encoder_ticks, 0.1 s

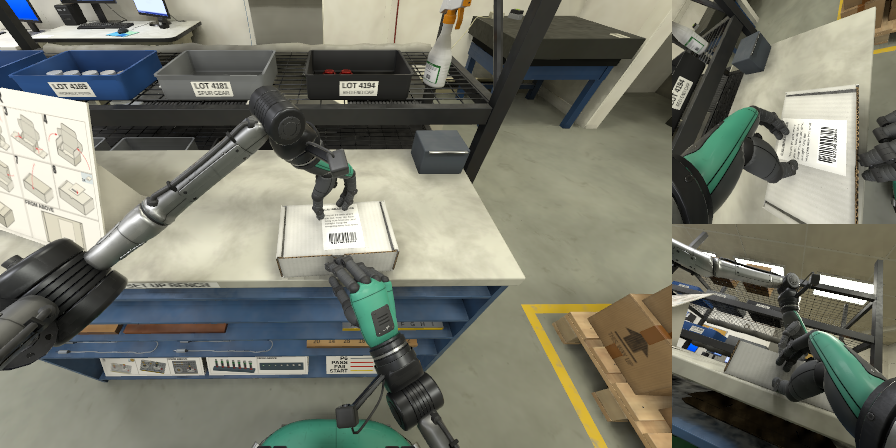R joints -27 10 -25 119 -5 24 11, 374 3 234, 79 53 -30, 35 1 94, 17, tips 15 30 124, 23 63 126, 6 59 123, -10 40 66, -21 39 60. L joints 60 25 -51 101 54 -86 10, 494 9 284, -8 10 -99, -67 73 13, 42, tips 15 -20 124, 23 -77 126, 7 -77 126, -10 -40 66, -21 -40 59. Torso joints 270. Base. Head 0 42. Camera 122 0 643, 68 0 -74, 0 -100 0
1741,2167,1766,3396,1987,2320,2172,17,15,30,124,23,63,126,6,59,123,-10,40,66,-21,39,60,2733,2328,1468,3199,2667,1069,2156,42,15,-20,124,23,-77,126,7,-77,126,-10,-40,66,-21,-40,59,270,0,0,2048,2049,2526

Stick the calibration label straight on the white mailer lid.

1748,2166,1768,3393,1989,2312,2175,20,16,30,124,23,63,126,6,66,126,-10,41,65,-21,39,60,2731,2324,1461,3186,2669,1065,2152,42,15,-20,124,25,-77,126,7,-76,127,-10,-41,66,-21,-40,59,270,0,0,2048,2050,2526
